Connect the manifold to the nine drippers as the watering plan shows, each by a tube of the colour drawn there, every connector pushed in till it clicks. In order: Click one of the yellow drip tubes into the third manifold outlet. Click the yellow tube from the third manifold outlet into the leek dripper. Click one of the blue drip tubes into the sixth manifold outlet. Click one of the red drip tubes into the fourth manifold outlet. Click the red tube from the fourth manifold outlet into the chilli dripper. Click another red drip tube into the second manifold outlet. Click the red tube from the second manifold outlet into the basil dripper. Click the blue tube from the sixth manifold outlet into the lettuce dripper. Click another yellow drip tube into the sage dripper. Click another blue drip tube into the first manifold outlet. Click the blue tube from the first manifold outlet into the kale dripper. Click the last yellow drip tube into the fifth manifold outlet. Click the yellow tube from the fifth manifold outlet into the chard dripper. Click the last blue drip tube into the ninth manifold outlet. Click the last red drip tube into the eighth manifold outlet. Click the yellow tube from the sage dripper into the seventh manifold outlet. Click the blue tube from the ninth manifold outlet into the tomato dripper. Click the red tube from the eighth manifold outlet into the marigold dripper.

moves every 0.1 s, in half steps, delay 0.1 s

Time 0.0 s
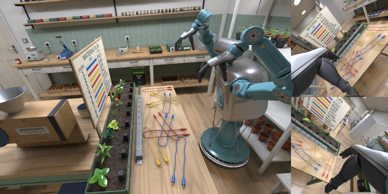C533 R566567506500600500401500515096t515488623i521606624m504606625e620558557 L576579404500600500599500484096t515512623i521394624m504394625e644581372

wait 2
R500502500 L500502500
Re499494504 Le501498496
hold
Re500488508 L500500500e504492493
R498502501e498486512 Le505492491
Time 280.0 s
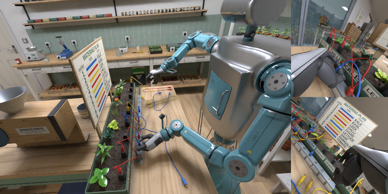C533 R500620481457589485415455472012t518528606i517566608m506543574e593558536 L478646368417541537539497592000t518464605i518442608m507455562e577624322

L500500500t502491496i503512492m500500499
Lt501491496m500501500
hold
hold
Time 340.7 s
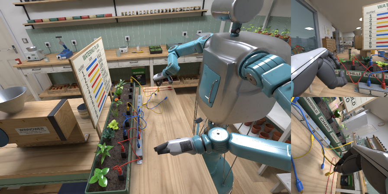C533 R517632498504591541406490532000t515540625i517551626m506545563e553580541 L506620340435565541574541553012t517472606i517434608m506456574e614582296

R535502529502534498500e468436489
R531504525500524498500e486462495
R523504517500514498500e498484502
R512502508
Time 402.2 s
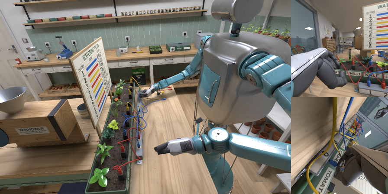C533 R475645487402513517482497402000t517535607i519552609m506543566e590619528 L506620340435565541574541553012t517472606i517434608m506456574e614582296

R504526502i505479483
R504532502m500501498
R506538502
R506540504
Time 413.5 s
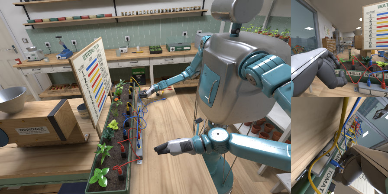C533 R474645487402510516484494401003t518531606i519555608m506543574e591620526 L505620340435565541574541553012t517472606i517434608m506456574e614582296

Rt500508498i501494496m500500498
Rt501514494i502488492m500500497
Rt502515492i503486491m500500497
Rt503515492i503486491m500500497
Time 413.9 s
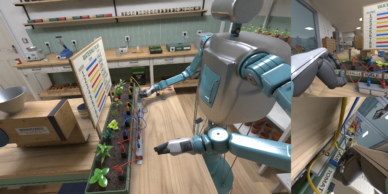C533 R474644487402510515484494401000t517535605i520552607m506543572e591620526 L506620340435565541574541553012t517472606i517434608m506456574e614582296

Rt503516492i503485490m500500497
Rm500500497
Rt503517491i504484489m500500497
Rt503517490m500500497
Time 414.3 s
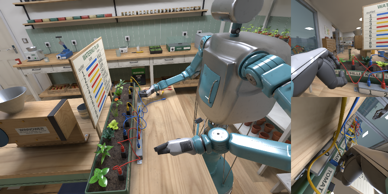C533 R474644487402510516484494401000t517536606i519551608m506543568e591620526 L506620340435565541574541553012t517472606i517434608m506456574e614582296

hold
Rt504520487i505481485m500500497
R502512500t505524483i506478481m500501498
R502518500t505525482i506477480m500501498
R504524500m500501499
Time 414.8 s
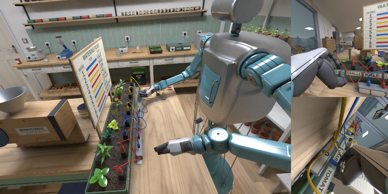C533 R474644487402509515484494401000t517536606i519551608m506544564e591620526 L506620340435565541574541553012t517472606i517434608m506456574e614582296

R504530502t505525482i506477479m500501499
R506534502
R506540502
R508546504
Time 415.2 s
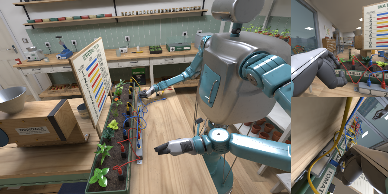C533 R474645486402509515484494401000t515538606i519552609m506545563e590621525 L506620340435564541574541553012t517472606i517434608m506456574e614582296

R510550504t507525481i507475477
R510556504
R510560506
R496504502500500500500
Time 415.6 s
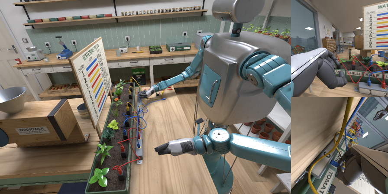C533 R474646486402510515485495401000t513538606i519552610m506545563e589620525 L506620340435564541574541553012t517472606i517434608m506456574e614582296

hold
R496504502
hold
hold
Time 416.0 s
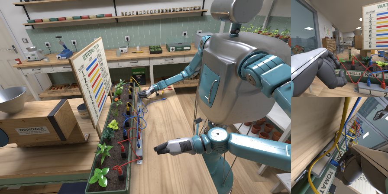C533 R473645486402511515485495401000t515538606i519551609m506545563e589620526 L505621340435565541574541553012t517472606i517434608m506456574e614582296

hold
R500506502500500498500t506521487i505481484m500500502
R502504502502500494500t503507496i501496494m500499504
R504504502502500488500t503494501i499511498m500497508
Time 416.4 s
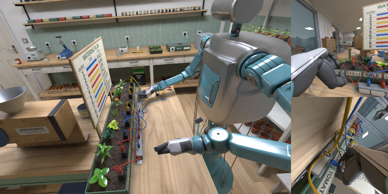C533 R473645486402511515485495401000t515538606i519552609m506545564e589619527 L506620340435565541574541553012t517472606i517434608m506456574e614582296

R506506504503500482500t503491500i499513499m500499509
R506506504505500480500t503491501i498512500
R504500504t502494500i499505501
Rt500499500m500501502
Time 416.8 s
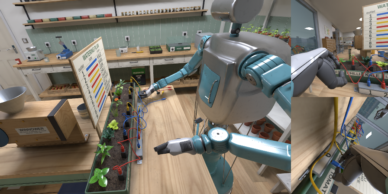C533 R474646487403521515484499401008t518530606i518564607m506543573e587615533 L505620340435565541574541553012t517472606i517434608m506456574e614582296

Ri500499500m500500501
Rt499502500
Rt500503500i501497500
R498496498500498498500t500502499i500498499
R498492498t501506497i501494497m500500497
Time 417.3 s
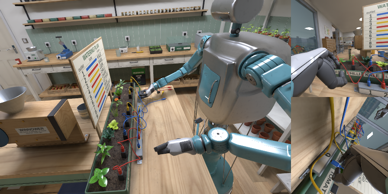C533 R475646487404522515485500401009t518530607i518564608m506543574e586614534 L505620340435565541574541553012t517472606i517434608m506456574e614582296

Rt500503500i500496500m500501500
Rt500502501i500497501m500500501
Rt499501502i500497502
Rt500502501i501496501
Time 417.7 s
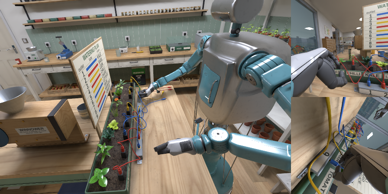C533 R475645487404523514485500401002t518534606i518560607m506544574e585613535 L505620340435565541574541553012t517472606i517434608m506456574e614582296

Rt500503500i501495500
Rt500503500i501495500
Rt500501498i500497498
Rt501507495i501493495m500500497
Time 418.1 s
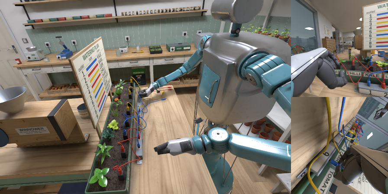C533 R475645487404523514485500401000t517536607i519556609m506543574e585613535 L506620340435565541574541553012t517472606i517434608m506456574e614582296

Rt502512493i502489493
Rt502513493i502487493m500500497
Rt503514492i503487491m500500497
Rt503516491i503485490m500500497
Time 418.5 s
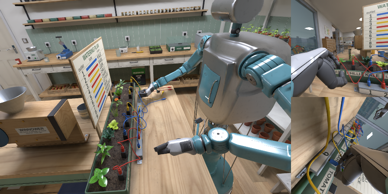C533 R474645487404522514485500401000t517537606i519554608m506543571e585613535 L506620340435565541574541553012t517472606i517434608m506456574e614582296

Rt503517490i503484489m500500497
Rm500500497
Rt503519487i504481486m500500497
R502510502t504522485i505479484m500500497
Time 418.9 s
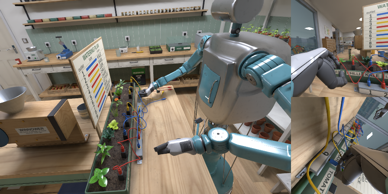C533 R474645487404522514485500401000t517538606i519554608m506543567e585613535 L506620340435565541574541553012t517472606i517434608m506456574e614582296

R502516502i505479483m500500497
R504522504t504523484i505478483m500501498
R504528506m500501498
R506534508
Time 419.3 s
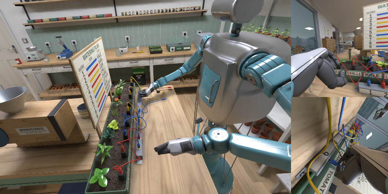C533 R474645487403521514486499401000t517538606i519554609m507544564e585613534 L506620340435564541574541553012t517472606i517434608m506456574e614582296

R508536508t505523483i506477481m500501499
R508536506
hold
hold
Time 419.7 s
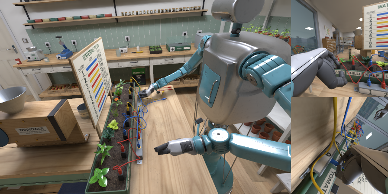C533 R474646487403521514486499401000t516539606i518554610m507545562e586614533 L506621340435564541574541553012t517472606i517434608m506456574e614582296

hold
R504518504
R502508502
R500498500
R498490500
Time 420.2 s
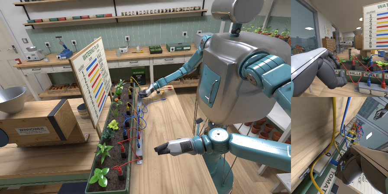C533 R474646487403522514486499401000t516539606i519554610m507545562e586613534 L506621340435565541574541553012t517472606i517434608m506456574e614582296

R498490500
Rt504521485i505479483
Rt504523483i506477481
hold
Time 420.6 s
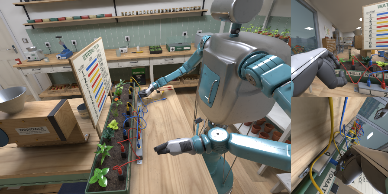C533 R474646487404523514485500401000t518539607i519553609m507545562e585613535 L505620340435565541574541553012t517472606i517434608m506456574e614582296

R500500500
hold
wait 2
R500500500500500500500
hold
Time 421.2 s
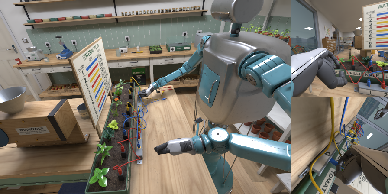C533 R474646487404522514485500401000t518539607i519553609m507545562e585613535 L505620340435565541574541553012t517472606i517434608m506456574e614582296

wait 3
Rt503520485i505480484m500500501
Rt501510493i502491492m500500502
Rt500498500i500504498m500497507
Rt500494501i499508499m500497509
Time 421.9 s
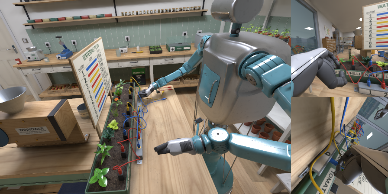C533 R474646487403522514485500401000t518539607i520554609m506545563e586613534 L505620340435565541574541553012t517472606i517434608m506456574e614582296

Rt499493501i497508499m500499508
Rt499494500m500501505
Rt500498499i499501500
Ri500501501
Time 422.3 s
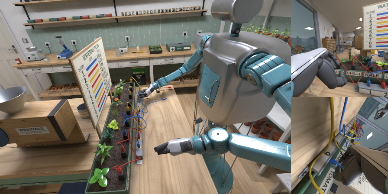C533 R474646487403522514485500401005t518532607i518562607m507543573e585613534 L505621340435565541574541553012t517472606i517434608m506456574e614582296

R510496500500500498500t500496500i500504500
R526490501
R546482506506500490500
R562476514519498481500
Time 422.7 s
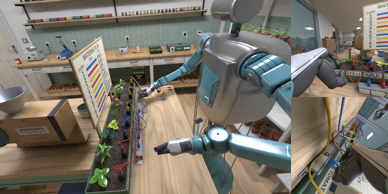C533 R476645488404523514485500401010t518529606i518565607m507543574e587612536 L505621340435565541574541553012t517472606i517434608m506456574e614582296

R571476527527498469500
R577478537533502459500t500501500
R578482547534506451500
R578488555530510447500t501507498i501494498m500500499
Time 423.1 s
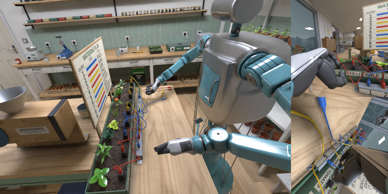C533 R494640494412543522488524404011t518528606i518566607m507543574e585585555 L505621340435565541574541553012t517472606i517434608m506456574e614582296

R574492557522514443500t500502500i500498500m500500501
R570494557514518440500t500506498i500495498m500500499
R568496558504520440500t501512495i502489495m500500497
R564500560494520440500t500500499i500498500m499500500
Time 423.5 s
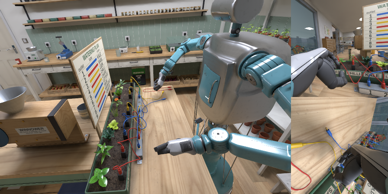C533 R508639505435567536491541409005t518532606i518563606m507543574e585573559 L505621340435565541574541553012t517472606i517434608m506456574e614582296

R560504562484520441500t500494502i499505503m500500502
R556506562476520443500
R552510562470516445500
R550514564464514449500
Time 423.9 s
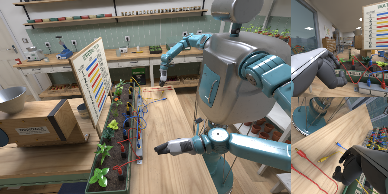C533 R524641518474590535495535406006t518532605i518563607m506543574e589563561 L505620340435565541574541553012t517472606i517434608m506456574e614582296

R548522564460512451500
R548530560456508452500
R542540552455504458500
R534546545459502465500
